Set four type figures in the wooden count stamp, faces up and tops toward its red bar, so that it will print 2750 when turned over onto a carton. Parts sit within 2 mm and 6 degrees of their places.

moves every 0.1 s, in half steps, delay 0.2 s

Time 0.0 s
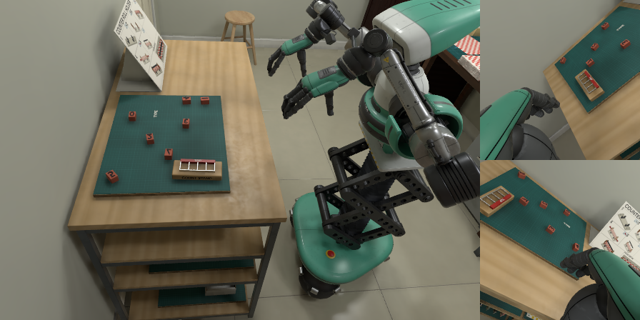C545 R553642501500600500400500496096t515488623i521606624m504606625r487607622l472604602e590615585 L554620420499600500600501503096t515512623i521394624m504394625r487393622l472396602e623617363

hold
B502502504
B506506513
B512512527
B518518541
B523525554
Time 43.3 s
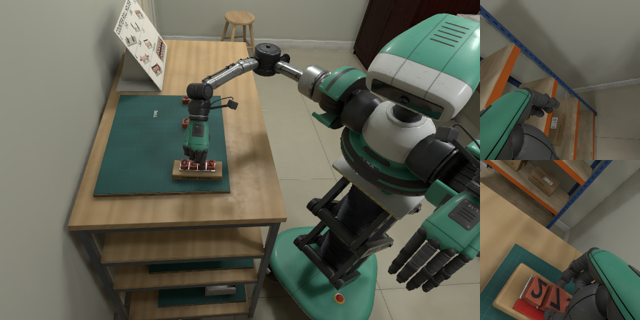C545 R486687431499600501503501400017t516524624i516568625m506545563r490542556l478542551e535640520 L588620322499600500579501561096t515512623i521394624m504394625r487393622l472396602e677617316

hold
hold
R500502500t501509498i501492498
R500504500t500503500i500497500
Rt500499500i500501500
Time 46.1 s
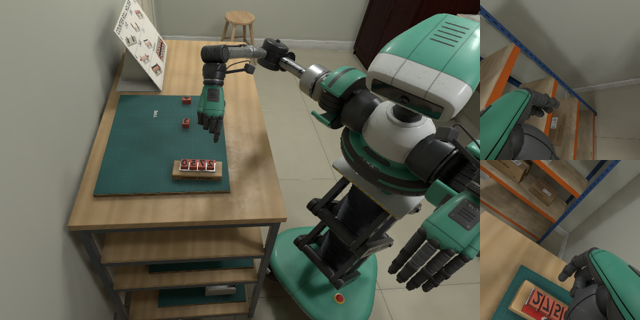C545 R496660439499600502503502400036t515511624i515582625m506544574r490540566l478539559e540637526 L588620322499600500579501561096t515512623i521394624m504394625r487393622l472396602e677617316

hold
hold
hold
hold
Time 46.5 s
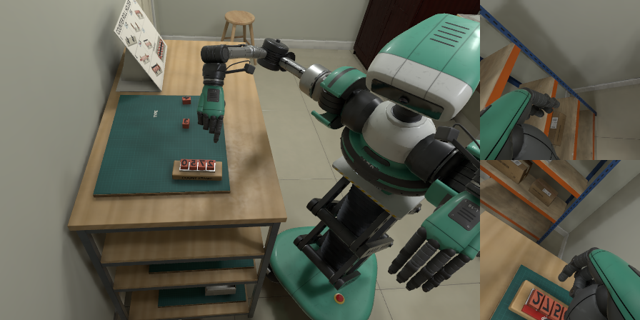C545 R496660439499600502503502400036t515511624i515582625m506544574r490540566l478539559e540637526 L588620322499600500579501561096t515512623i521394624m504394625r487393622l472396602e677617316

done
